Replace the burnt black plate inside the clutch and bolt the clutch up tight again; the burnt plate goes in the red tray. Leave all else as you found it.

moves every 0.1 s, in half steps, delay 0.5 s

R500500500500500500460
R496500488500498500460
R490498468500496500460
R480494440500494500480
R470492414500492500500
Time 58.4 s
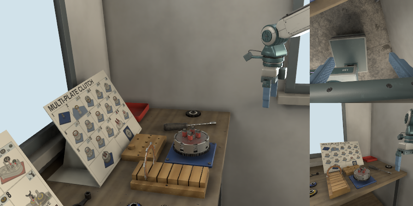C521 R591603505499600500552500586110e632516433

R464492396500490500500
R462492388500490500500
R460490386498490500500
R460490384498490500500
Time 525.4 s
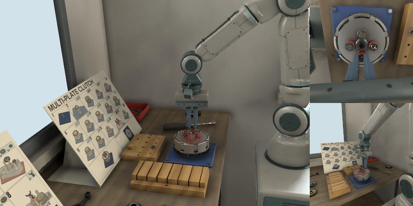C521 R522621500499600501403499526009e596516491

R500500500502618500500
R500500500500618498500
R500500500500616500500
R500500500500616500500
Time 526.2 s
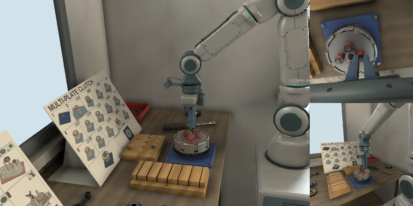C521 R522622500501600500552500586009e596516491

R500500500500618500500
R500500500500618500500
R500500500500616500500
R500500500500616500500
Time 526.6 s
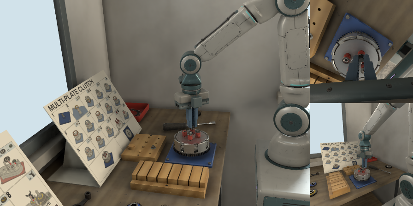C521 R522622500500600499597500526009e596516491

R500500500500616500500
R500500500500584500500
R500500500500536500500
hold
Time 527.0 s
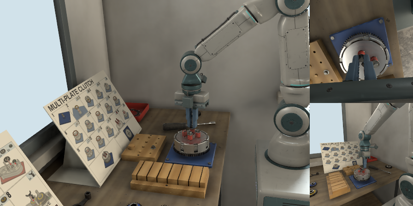C521 R522622500500600499582500443009e596516491

hold
R500500500500500498510
R500500500500500498509
hold
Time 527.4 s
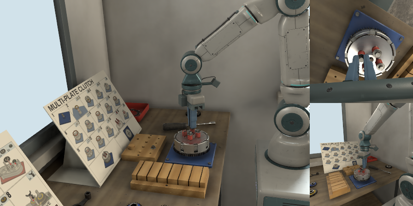C521 R522622500499600499526500404009e596516491

hold
R500500500500486500500
R500500500500442500500
R500500500500402500500
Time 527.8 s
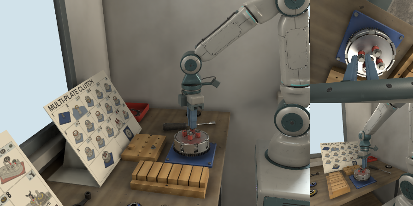C521 R522622500500600499525499403018e596516491

R500500500498386500500
R500500500498382500500
R500498500500382500500
R500498500500384500500
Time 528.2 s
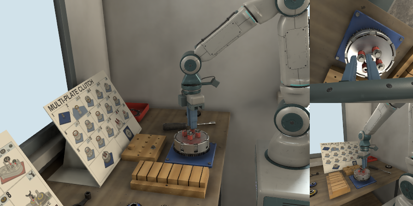C521 R522622500500600499535499406018e596516491

R500500500498384500500
R500500500498382500500
R500500500500382500500
R500500500500384500500
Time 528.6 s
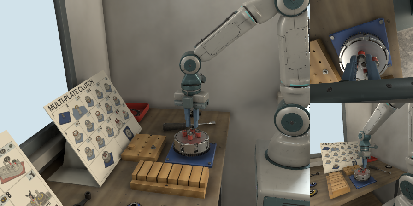C521 R522622500501600499593499464018e595516491

R500500500498384500500
R500500502498384500500
R500500502500382500500
R500500500500382500500
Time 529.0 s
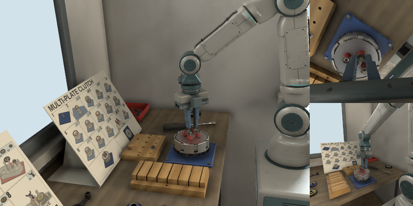C521 R522621500501600500588499548018e595516491

R500500500500384500500
R502500500500384500500
R502500500500382500500
R500500500498382500500
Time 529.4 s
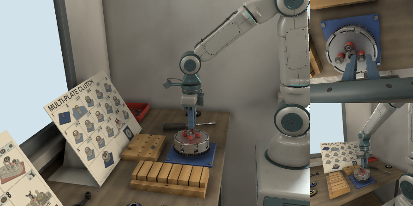C521 R522622500501600500520500598018e595516491

R500500500498384500500
R500500502500384500500
R500500500500384500500
R500500500500382500500
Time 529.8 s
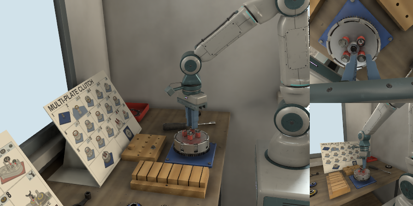C521 R522622500500600501438499578018e596516491

R500500500500382500500
R500500500498398500500
R500500500498442500500
R500500500500482500482
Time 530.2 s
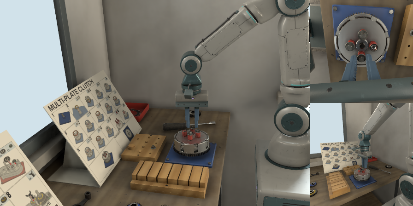C521 R522622500500600501400500492018e596516491

hold
hold
R500500500500500500500
R500500500500514500500
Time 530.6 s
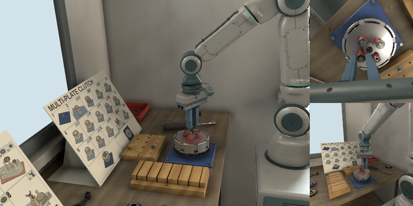C521 R522622500500600500427500432018e596516491

R500500500500558500500
R500500500500598500500
R500500500502614500500
R500500500502616500500
R500500500500616500500
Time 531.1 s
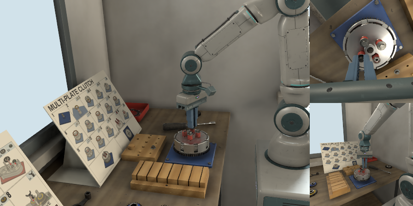C521 R522622500500600500429500429009e596516491

R500500500500616500500
R500500500500618500500
R500500500500618500500
R500500500500618500500
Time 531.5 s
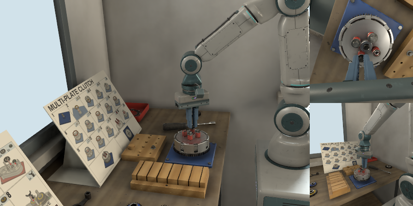C521 R522622500500600500401500483009e596516491

R500500500502616500500
R500500500502616498500
R500500500500618500500
R500500500500618500500
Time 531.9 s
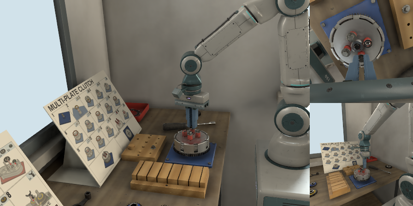C521 R522622500500600500423500564009e596516491

R500500500500616500500
R500500500500616500500
R500500498500618500500
R500500498500618500500
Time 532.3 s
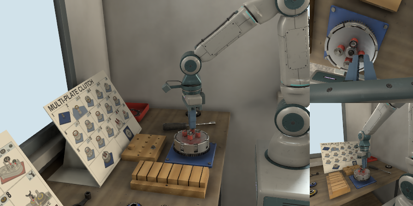C521 R522622500501600501500499600009e595516491

R500500498500616500500
R500500498500616500500
R500500498500618500500
R500500498500618500500
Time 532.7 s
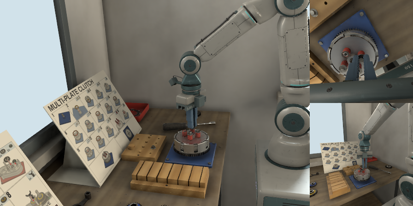C521 R522622500501600500576500564009e595516491

R500500500500616500500
R500500500500616498500
R500500500500602498500
R500500500500560500500
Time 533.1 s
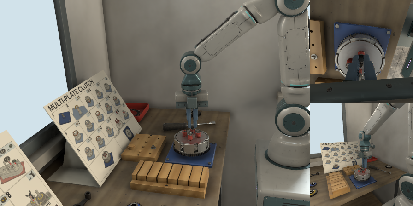C521 R522622500500600499599500483009e596516491

hold
hold
R498500500500500500510
R498500498500500500509
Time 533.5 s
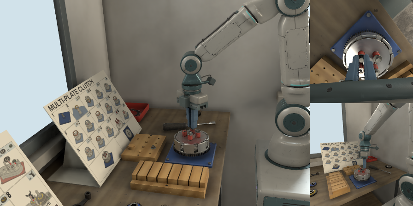C521 R522622500500600499550499414009e596516491

R500500500
R502498500500472500500
R500500500500434500500
R500500500500412500500
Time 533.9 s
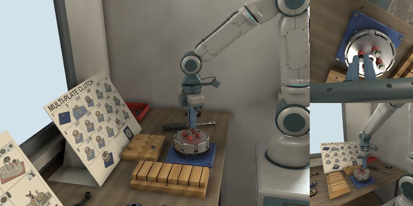C521 R522622500499600499526499403009e596516491

R500500500500408500500
R500500500500408500500
R500500500500408500500
R500500500500434500500
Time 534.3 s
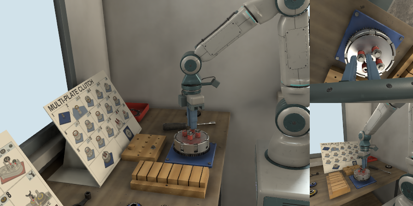C521 R522622500500600499540499408018e596516491

R502498500500472500482
R500500500
hold
hold
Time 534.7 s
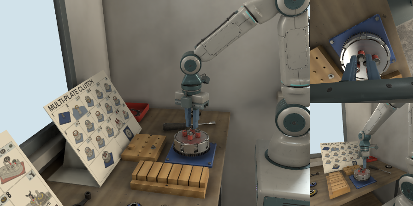C521 R522622500500600500585500447018e595516491

hold
R500500500500530500500
R500500500500570500500
R500500500500594500500
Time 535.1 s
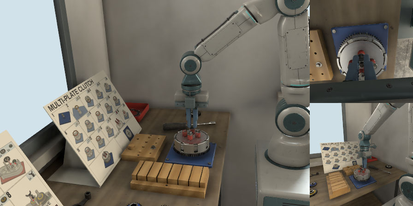C521 R522622500500600500597500474009e595516491

R500500500500600500500
R500500500500572500500
R500500500500530500500
R500500500500506500500
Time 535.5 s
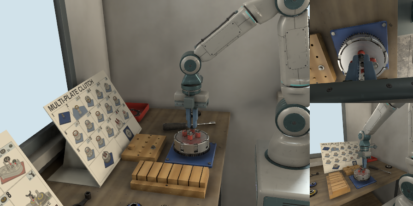C521 R522622500500600500591500459009e595516491

hold
hold
R500500500500500500510
R500500500500500500509
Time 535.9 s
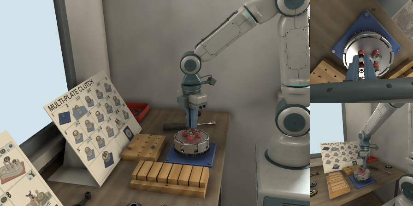C521 R522622500500600499553499415009e596516491

hold
hold
hold
hold
R498482500500478500500
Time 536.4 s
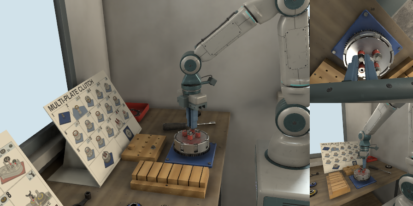C521 R522622500500600499552499415019e596516491

R494466500500452500500
R478472500500424500500
R458492498500400500500
R442514498498388500500
R436526498498386500500
R432530498500386500500
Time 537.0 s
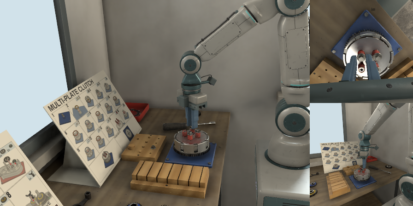C521 R522620500500600499557499418018e596516491

R430530496500384500500
R430530496500384500500
R432532498498384500500
R434532498498386502500
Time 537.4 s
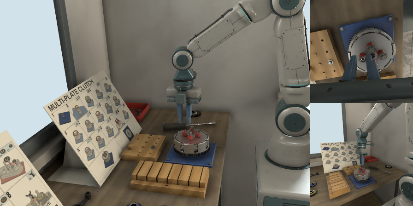C521 R514618500500600499596499473018e590517492

R440534498498390502500
R460532498500408502500e456528534
R480530500500432500500
R494518500500464500500
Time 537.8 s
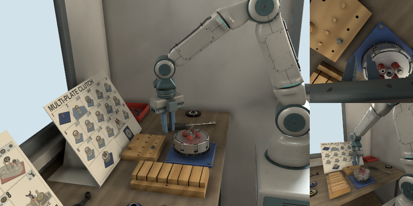C521 R499624499501600500583499556018e574522498

hold
hold
hold
R502510502
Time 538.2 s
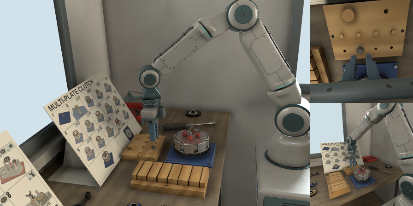C521 R487632498501600500519500598018e562528505

R502520500
R502522500
R500518500
hold
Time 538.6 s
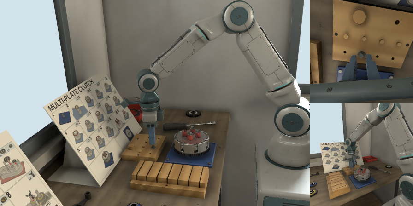C521 R486634498501600500503500600018e560530507

hold
hold
R500500500500500502482
hold
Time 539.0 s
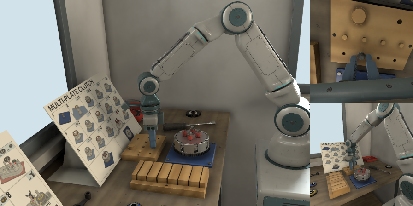C521 R486637498501600500503500600018e559531507

hold
hold
hold
hold
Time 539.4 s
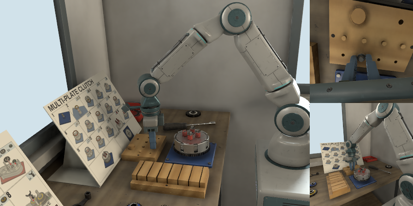C521 R486638498501600500503500600018e558531507

R500492500
R500482500
R500478500
R500478500
R500478502
R500476502500496498500
R500474500500478498500
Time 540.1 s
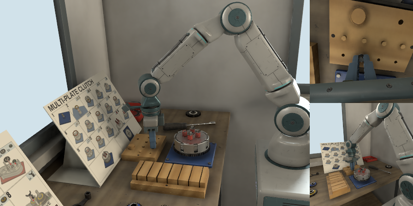C521 R486638498500600500503500600009e558531507

R504472498500456500500
R514466498498428500500
R524464500498404500500
R534470498500394500500
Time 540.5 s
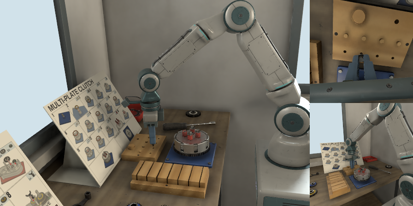C521 R486633498500600501503499600009e561529506

R542476496500392500500
R546478496500390500500
R548478498498390500500
R548478496498392500500e550484498
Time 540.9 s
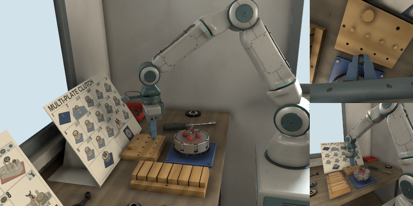C521 R487627498501600500472500596009e564527507

R548478496500392500500e550484492
R548478496500392500500
R546478496500392500500
R544484496500392500500
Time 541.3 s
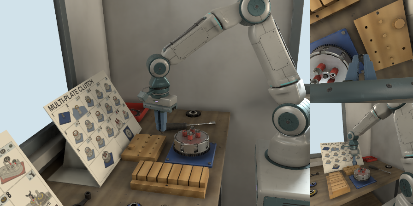C521 R496621497500600501411499546009e574523508

R538492496500394500500
R526504498500408500500
R512514500498428498500
R504512500498458498500
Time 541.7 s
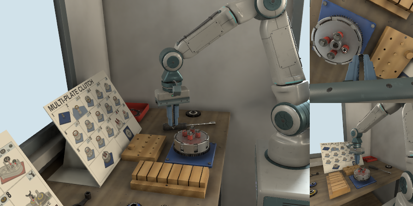C521 R506616497499600500405499467009e585519506

R500504500500486500500
hold
hold
R500500502
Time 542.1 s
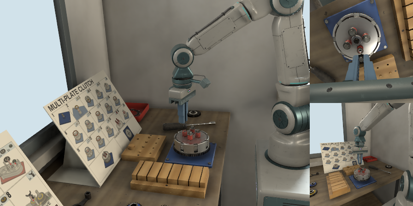C521 R514615496499600500454500411009e593517498

hold
R502502500
R500506500
R500510500
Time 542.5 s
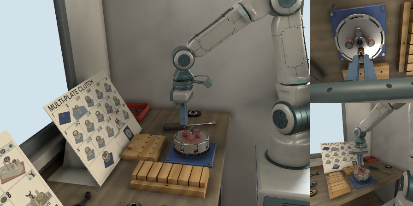C521 R515616496500600500471500404009e593517500

R500510500
R500510500
R500510500
R500510500
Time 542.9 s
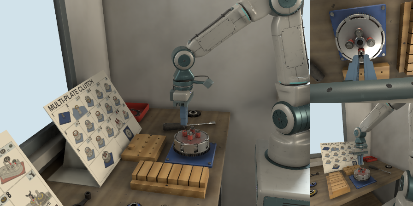C521 R515617496500600500470500405009e593517500

R500510500
R500510500
hold
R500500500
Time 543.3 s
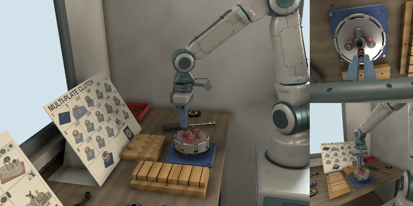C521 R515619496500600500470500405009e592517502

hold
hold
hold
hold
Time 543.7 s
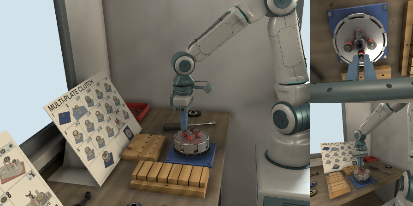C521 R515621496500600500470500405009e591518503

hold
R500500500500508500500
R500500500500546500500
R500500500500588500500
R500500500500610500500
R500500500500614500500
R500500500500612500500
R500500500500612500500
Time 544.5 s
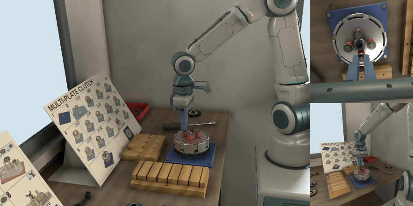C521 R515621496500600500464500407009e591518503

R500500500500614498500
R500500500500614498500
R500500500500614498500
R500500500500614500500
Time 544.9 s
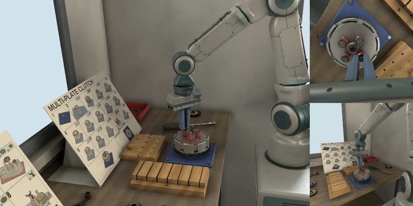C521 R515621496499600500408499461009e591517500

R500500500500614500500
R500500500500614498500
R500500500500614498500
R500502500502614500500
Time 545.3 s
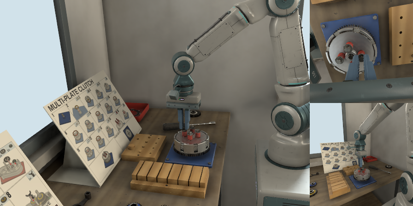C521 R515621496500600500410500543009e590517498

R502502500502614500500
R502500500500614500500
R500502500500614500500
R500502500500614498500
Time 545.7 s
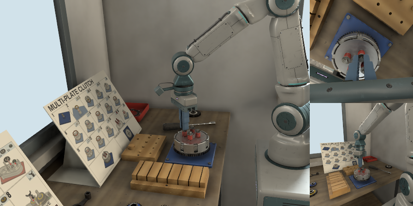C521 R515621496501600500473500596009e590517497

R500502500500614498500
R502502500500612500500e502500504
R502502500500612500500
R500502500500614500500
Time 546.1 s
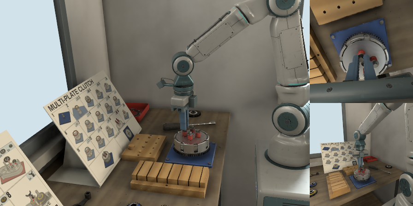C521 R515621496500600500554500584009e590517495

R500502500502614498500
R500502500500614498500
R500502500500614500500
R500502500502606500500
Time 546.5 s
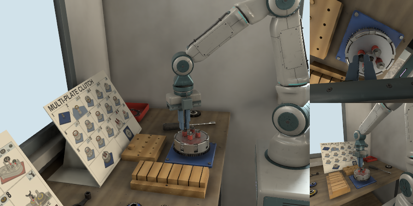C521 R515621496500600499600500505009e590517496

R500502500502568500500
hold
hold
hold
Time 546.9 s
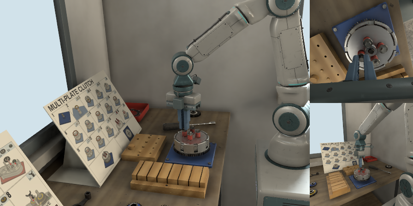C521 R515621496500600499577499436009e590517495

R500502500500500500510
R500502500500500500509
hold
hold
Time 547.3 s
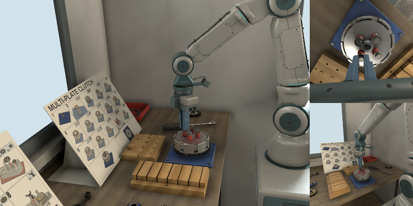C521 R515621496500600500545500410009e590517494

R500498500500472500500
R500498500500426500500
R500500500500396500500
R500500500500386500500
R500500502498384500500
